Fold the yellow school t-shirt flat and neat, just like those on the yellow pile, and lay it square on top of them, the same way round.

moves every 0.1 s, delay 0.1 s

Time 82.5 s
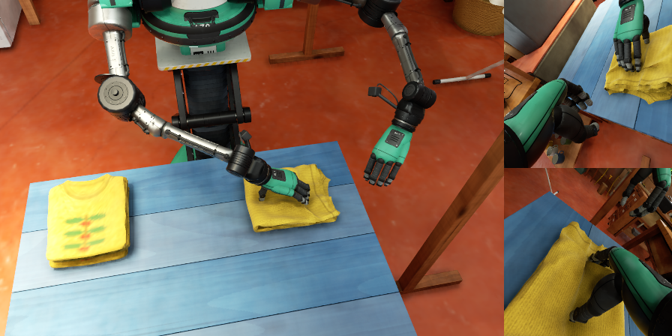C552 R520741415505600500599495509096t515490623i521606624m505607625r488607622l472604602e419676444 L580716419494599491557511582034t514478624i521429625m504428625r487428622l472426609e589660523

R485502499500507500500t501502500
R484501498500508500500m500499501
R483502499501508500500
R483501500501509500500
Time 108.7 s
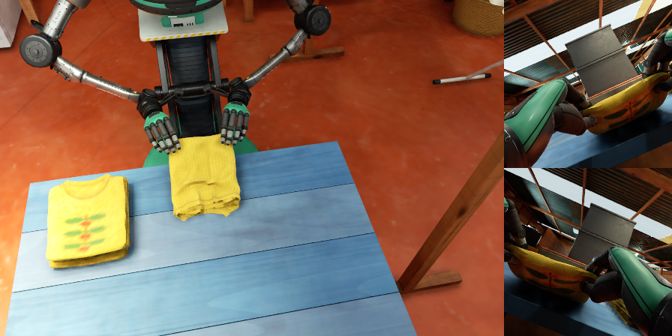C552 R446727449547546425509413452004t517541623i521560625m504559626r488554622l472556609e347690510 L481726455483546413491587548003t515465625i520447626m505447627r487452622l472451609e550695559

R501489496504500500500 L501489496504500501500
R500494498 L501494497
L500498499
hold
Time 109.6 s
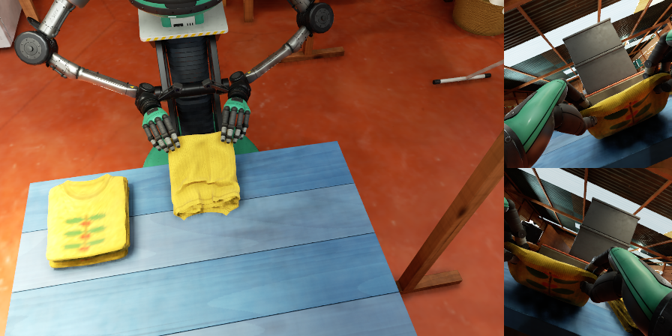C552 R447723447546551427510416447004t517541623i521560625m504559626r488554622l472556609e345688510 L482721453482551416490584553003t515465625i520447626m505447627r487452622l472451609e552694558

R500489495504499500500 L501489495503500501500
R500488494504500500500 L502487494504500501500
R501487495504500501500 L502487494505500501500
R501486494505500501500 L502486494505500501500
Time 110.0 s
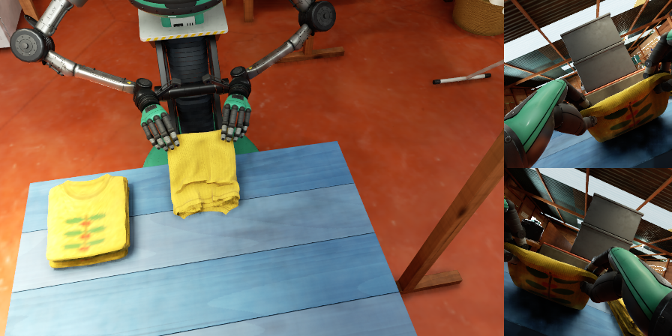C552 R447719445546555430510419443004t517541623i521560625m504559626r488554622l472556609e343685509 L482717451481555419490581558003t515465625i520447626m505447627r487452622l472451609e553692558

R501485494505500501500e496490493 L502485494505500501500
R500485493505500501500 L501484493505500500500
R500483493505500501500 L502483492505500500500e506491490
R501482493506500501500 L502482492505500501500
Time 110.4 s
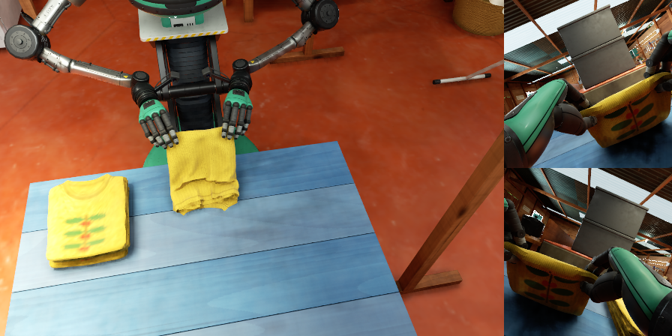C552 R447713442545560434511423437004t517541623i521560625m504559626r488554622l472556609e342682506 L483711449481561423489577563003t515465625i520447626m505447627r487452622l472451609e555690556

R501482493506500501500 L503482493506499501500
R502482492507500501500 L502481492507499501500
R501481491507500501500 L502481491507500501500
R501480491507500502500 L502480490507500501500
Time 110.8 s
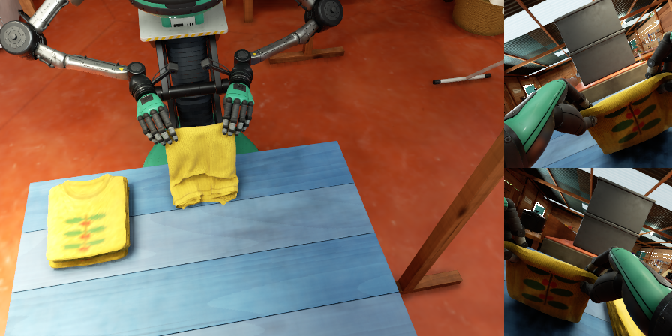C552 R448705439544568441512430429004t517541623i521560625m504559625r488554622l472556609e341677503 L484704445480568429487570570003t515465625i520447626m505447626r487452622l472451609e557685550

R501480491507499502500 L502480491507500501500
R502479492508499501500 L501479491508500502500
R501479492508500501500 L502480492508500502500
R501479494508500502500 L501479493508500501500e504485484
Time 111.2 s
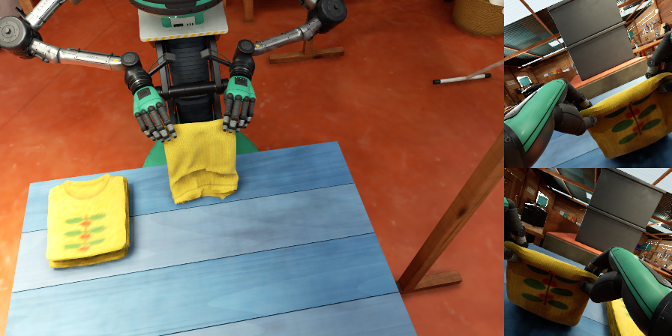C552 R448698436543574448514437423004t517541623i521560625m504559625r488554622l472556609e340673501 L484697442479574436486563577003t515465625i520447626m505447626r487452622l472451609e558682546

R501480496508500502500 L501479495508500501500
R501479497507500501500e501484490 L501479497508500501500
R501480499507500501500 L501479498508500502500
R500480500508500502500 L501479499508500501500
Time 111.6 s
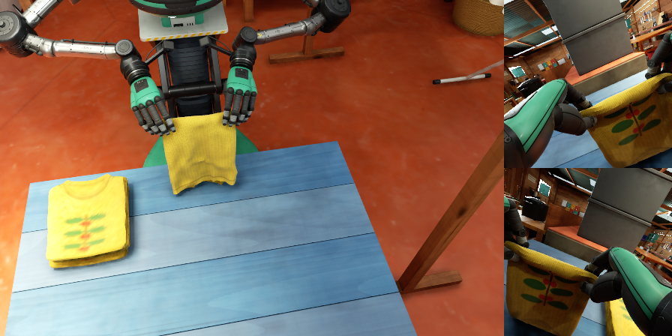C552 R448690434541580456515447417004t517541623i521560625m504559625r488554622l472556609e341666496 L485688441477580445485552584003t515465625i520447626m505447626r487452622l472451609e560676539

R500480501508500502500 L500480500508500501500
R500480501508500502500 L499480501507500501500
R500481501507499501500 L499481501507500501500
R499482501507499501500 L500481501507500501500
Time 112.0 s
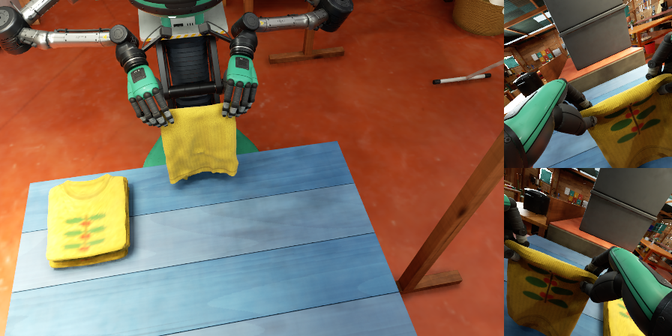C552 R448683435539585465516456412004t517541623i521560625m504559625r488554622l472556609e342663493 L484681441476585453484544588003t515465625i520447626m505447626r487452622l472451609e560673536

R499482501507500501500 L500482501507500502500
R499483502507500502500 L500484501507500502500
R500484502507500502500 L500485502507500501500
R500486503507500501500 L500485503507500501500
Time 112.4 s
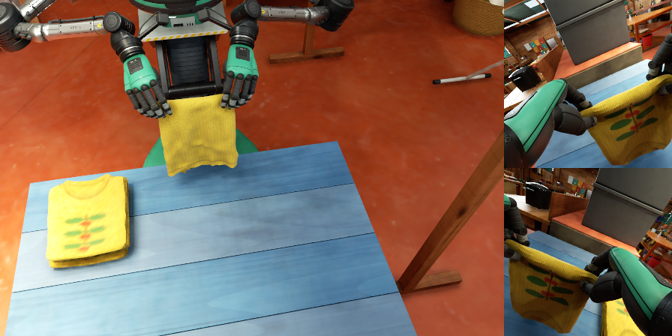C552 R448676436538589473517465408004t517541623i521560625m504559625r488554622l472556609e343659491 L484675442474588462483535592003t515465625i520447626m505447626r487452622l472451609e559669532

R499486503506500501500 L499486503506500501500
R499488504505500501500 L499487504505500501500e499490492
R499488505505500501500e502490496 L499488505505500500500
R499489506505500501500 L500489506505500501500
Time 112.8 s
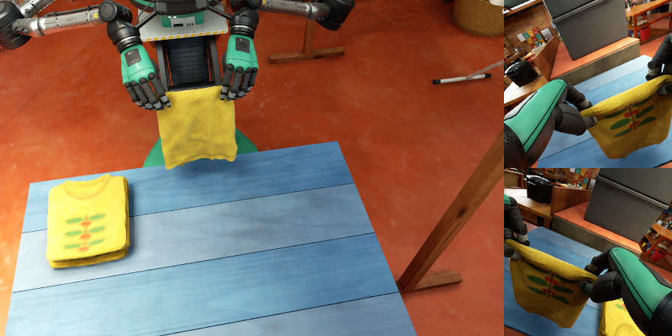C552 R448671438537591482517474405004t517541623i521560625m504559625r488554622l472556609e344655489 L484669444473591470483526595003t515465625i520447626m505447626r487452622l472451609e559665527

R499489506504500501500 L499490506505500501500
R499491506504500501500 L499491506504500501500
R499492506504500501500 L499492505504500500500
R499493505504500501500 L499493505504500500500
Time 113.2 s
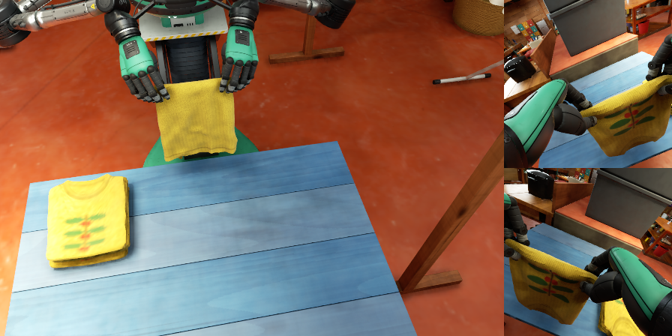C552 R447667440536592486517479404004t517541623i521560625m504559625r488554622l472556609e345653488 L484666446471592475482521596003t515465625i520447626m505447626r487452622l472451609e558664526

R499494505503500501500 L499493505503500500500
R499496503
hold
hold
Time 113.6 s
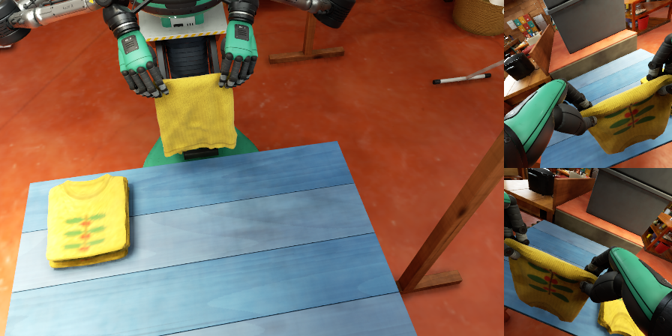C552 R447665442535593489518482403004t517541623i521560625m504559625r488554622l472556609e345651487 L483664448471593478482518597003t515465625i520447626m505447626r487452622l472451609e558662524

hold
hold
hold
hold
hold
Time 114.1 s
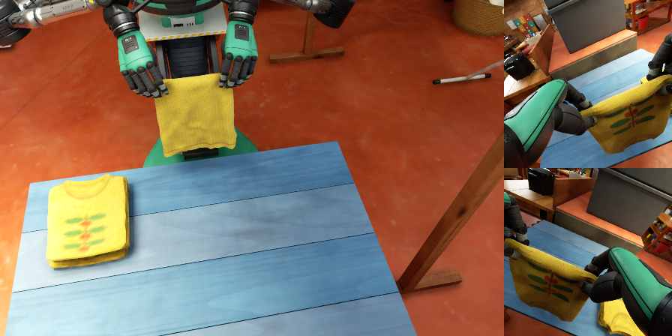C552 R447665441535593489518482403004t517541623i521560625m504559625r488554622l472556609e345651487 L483664448471593478482518597003t515465625i520447626m505447626r487452622l472451609e558662524

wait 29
B500499500
B501494500
B502484500
B504472501
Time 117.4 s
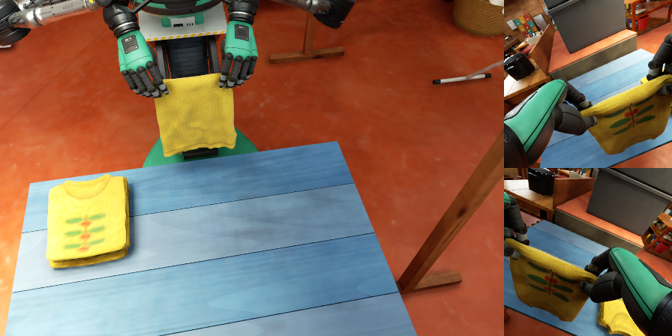C552 R446665441534593489518482403004t517541623i521560625m504559625r488554622l472556609e343651486 L483664448471593478482518597002t515465625i520447626m505447626r487452622l472451609e555662523

B506461501
B508452501
B509444501
B510438501
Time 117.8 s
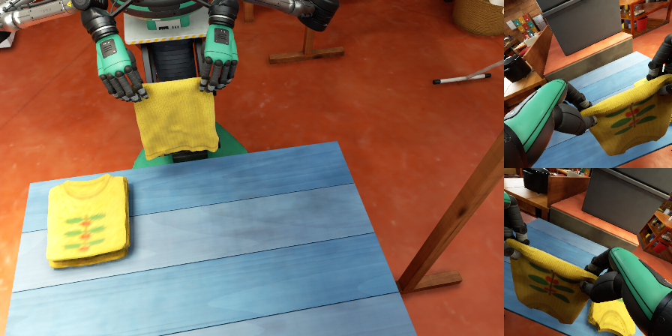C552 R433665437535593489518482403004t517541623i521560625m504559625r488554622l472556609e331651482 L469664443471593478482518597002t515465625i520447626m505447626r487452622l472451609e543662519

B510433501
B511431501
B511431501
B511433501
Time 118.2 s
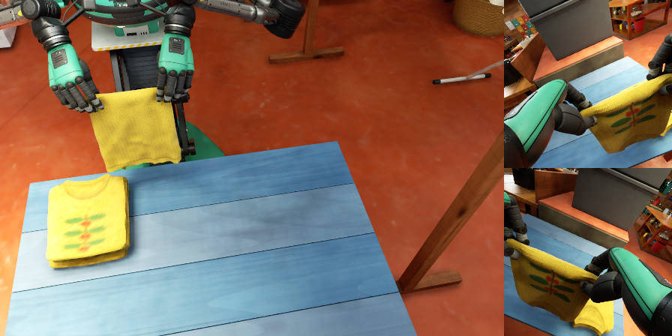C552 R405665426535593489518482403004t517541623i521560625m504559625r488554622l472556609e300651470 L441664433472593478482518597002t515465625i520447626m505447626r487452622l472451609e512662509

B510437501
L502499501500500501500 B509443501
B507451501
B506459501
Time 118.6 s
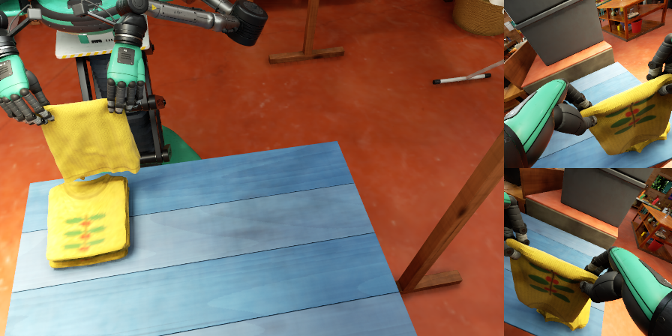C552 R384666419535593490518482403004t517541623i521560625m504559625r488554622l472556609e282651464 L420664425472593478482518597002t515465625i520447626m505447626r487452622l472451609e494662502

B505470500
B503482500
L503500501
hold
